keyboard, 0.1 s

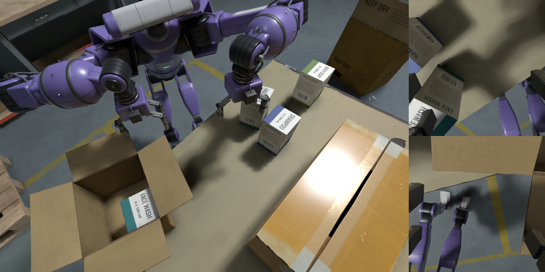R -260 598 414, 0 100 0, -95 0 -32, 128. L 78 581 450, 0 100 0, -95 0 -32, 128. Camera 842, -7 85 52, 100 8 0

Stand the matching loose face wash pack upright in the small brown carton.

-
